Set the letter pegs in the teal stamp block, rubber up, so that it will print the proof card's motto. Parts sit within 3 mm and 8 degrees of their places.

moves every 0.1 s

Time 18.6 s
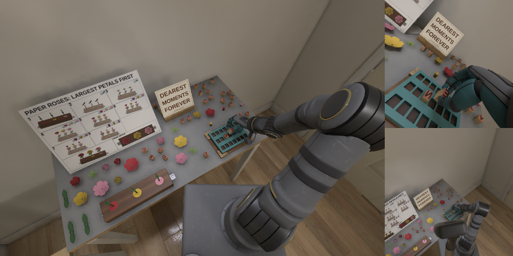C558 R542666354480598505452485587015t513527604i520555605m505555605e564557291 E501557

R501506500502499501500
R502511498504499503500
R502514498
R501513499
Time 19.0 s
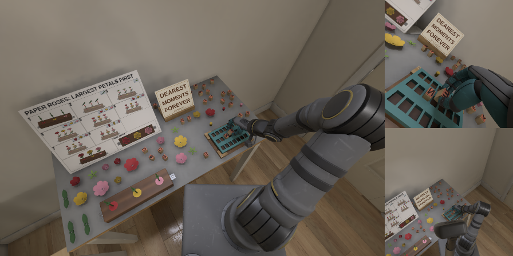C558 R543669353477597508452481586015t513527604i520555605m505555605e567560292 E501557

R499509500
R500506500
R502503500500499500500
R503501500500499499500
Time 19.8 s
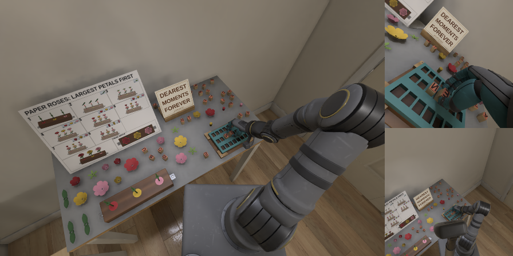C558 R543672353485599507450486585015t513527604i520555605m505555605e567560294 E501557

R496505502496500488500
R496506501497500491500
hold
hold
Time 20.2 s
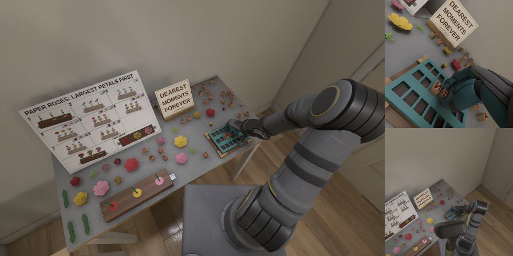C558 R542674353497600503449496586015t513527604i520555605m505555605e563559295 E501557

hold
hold
Rt500506499i500496499m500496499
Rt501500500i500499500m500499500
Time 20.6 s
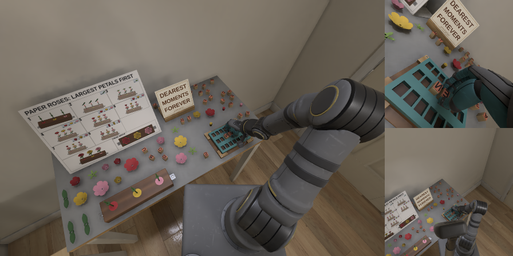C558 R542674353497600503449496586016t513526604i520555605m505555605e563559295 E501557

Rt500499500i500501500m500501500
R500499500t500499500i500502500m500502500
R500498500t500499500i500503500m500503500
R500496500t500498500i500503500m500503500
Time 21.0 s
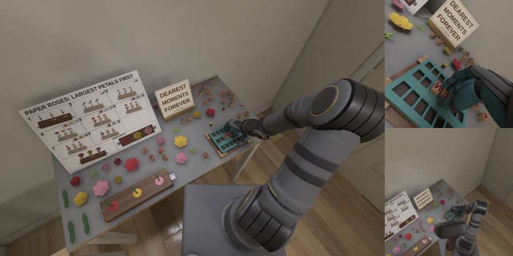C558 R542674353497600503449496586020t513524605i520557605m505557605e563559295 E501557

R501491500t500496500i500503500m500503500
R498485502t500497500i500501500m500501500
R486484507500503500500t500495500i500502500m500503500
R471488513499506499500i500502500m500502500
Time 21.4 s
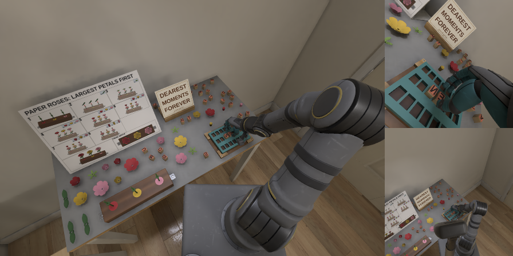C558 R541669354497600503450496586026t513521605i520559605m505559606e561556292 E501557

R454494518498509499500
R443498522498510499500
R438501524498509499500
R436501525499508498500
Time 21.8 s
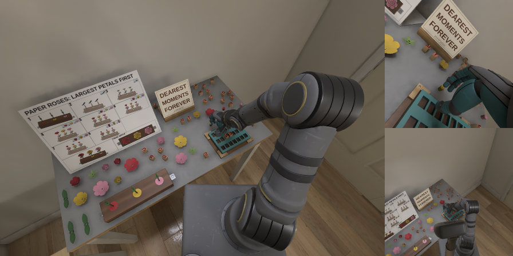C558 R522668361498600501459499591031t513518605i520561605m506561606e547556298 E501557

R437502525
R437502524500503499500
R441506523
R446508522
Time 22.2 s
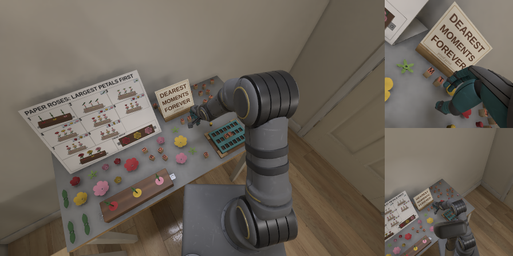C558 R500670370500600500464500593031t513518605i520561605m506561606e528560303 E501557

R457510518
R469510513
R483507507
hold
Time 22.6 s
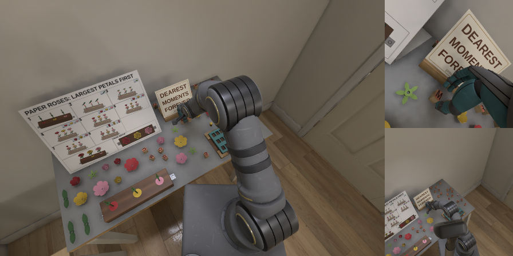C558 R487673375500600500464500593031t513518605i520561605m506561606e517566305 E501557

hold
hold
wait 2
R502499501
hold
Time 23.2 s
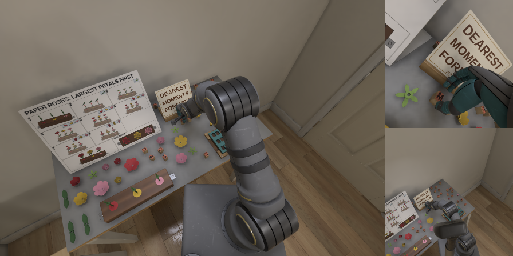C558 R487673375500600500464500593031t513518605i520561605m506561606e517566305 E501557

hold
R501499500
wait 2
R501506500
R501512501t500504500i500497500m500497500
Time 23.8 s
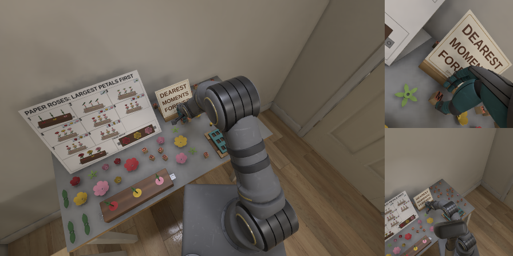C558 R487673376500600500464500593031t513518605i520561605m506561606e517566305 E501557

R500515501t500506500i500494500m500494500
R500511501t500506500
R501506500t500505500i500494500m500494500
Rt500504500i500494500m500494500
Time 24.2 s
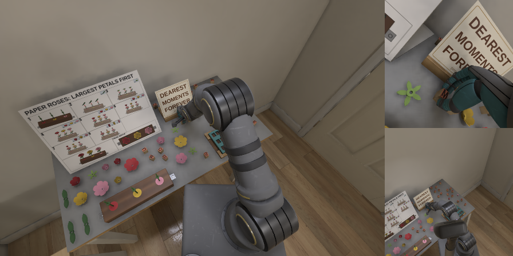C558 R487678376500600500464500593019t513524605i520555606m506555606e516569307 E501557

Rt500500499i500494500m500497500
R501499500t500504499i499498499m500498499
R500491500t501511497i499497498m500497498
R503482499t502516495i499496498m499495497
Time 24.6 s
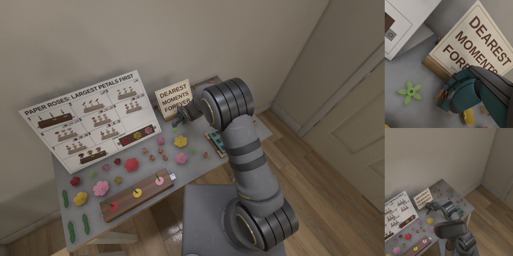C558 R487677376500600500464500593017t513524605i520553605m506553606e516569307 E501557

R514475494502501501500i499495498
R529472488505501502500t501514496i499493498m499493497
R547474481506499503500t501512496
R560478478506497504500
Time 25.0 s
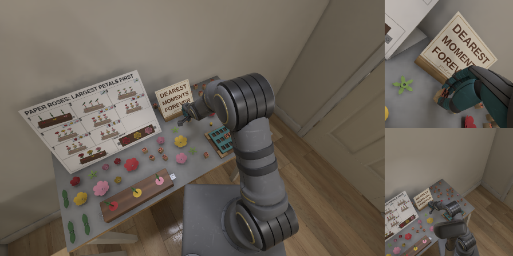C558 R495668372498600505464495593015t513526604i520554605m505553605e523560302 E501557

R569485477505496505500e557480485
R572490479504496505500
R573496480501496506500
R572499481500495506500
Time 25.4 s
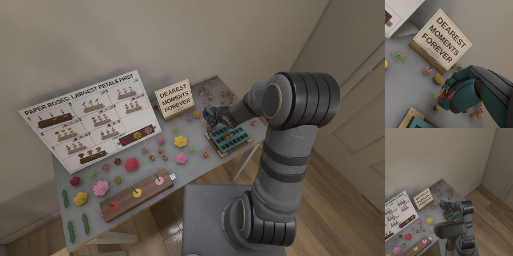C558 R520664365492599511461487591015t513525604i520553605m505553605e543554296 E501557

R570501482499495507500
R564501483498494507500
R551504485497493507500
R537506488497493506500
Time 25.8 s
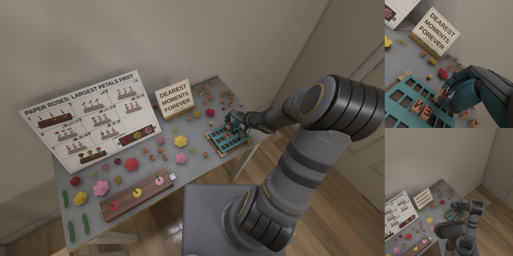C558 R542664358483598508456485588015t513525604i520553605m505553605e557555293 E501557

R520505493498494503500
R509503497
R502501500499499500500
hold
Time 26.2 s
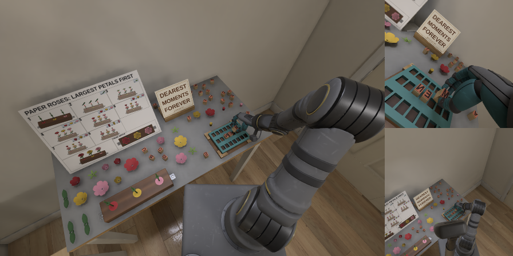C558 R547666356480598506452485586015t513525604i520553605m505553605e560557294 E501557

hold
hold
Rt500513497
hold
hold
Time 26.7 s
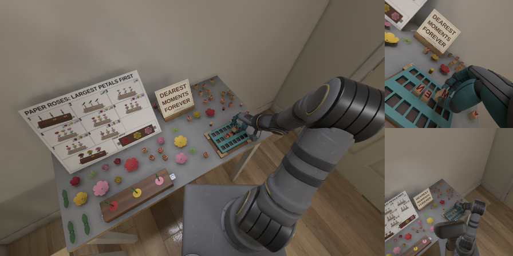C558 R547666356480598505452485586015t512525604i520553605m505553605e560557294 E501557

R499500500
hold
hold
hold
